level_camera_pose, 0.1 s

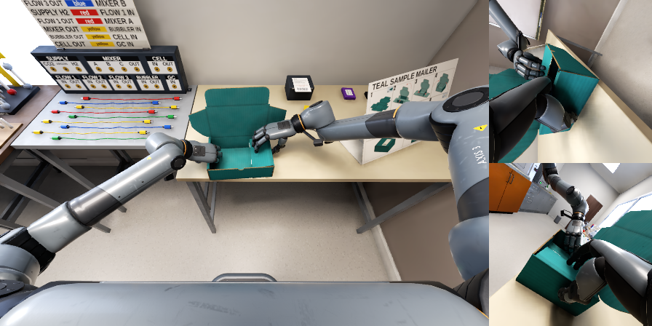R 77 556 449, -35 94 -3, -94 -35 -6, 51, tips 17 14 124, 27 81 125, 6 81 125, -15 78 121. L -133 598 439, 0 85 52, -100 0 0, 3, tips 17 -40 122, 25 -60 124, 6 -59 124, -14 -59 121. Base. Head 0 55. Camera 1481, 0 82 57, 100 0 0
R519639362465594497406465494051t500500500i500500500m500500500r500500500 L467649360500585552400500500003t500500500i500500500m500500500r500500500 B500500500 E500500

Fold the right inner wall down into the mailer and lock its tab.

R519641362481598498402480494043t500506500i500497500m500497500r501499500 L467650360500585552400500500000t504473486i499518493m500510495r500503499 E501500
